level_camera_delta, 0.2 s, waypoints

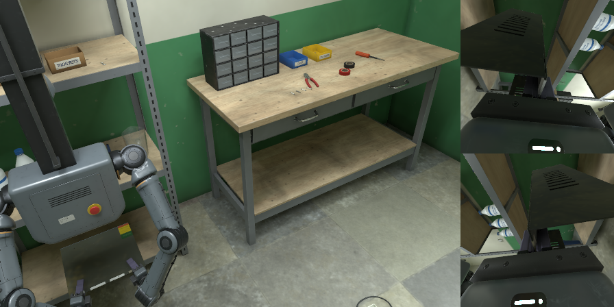R -557 1354 1106, -64 -4 76, -2 100 4, 7. L -754 1353 1003, -24 -6 97, 3 -100 -5, 7. Base. Camera 1781, -4 57 82, 100 7 0

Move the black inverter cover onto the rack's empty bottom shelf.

R499522501502500502494 L499522501503500501493 B500500500
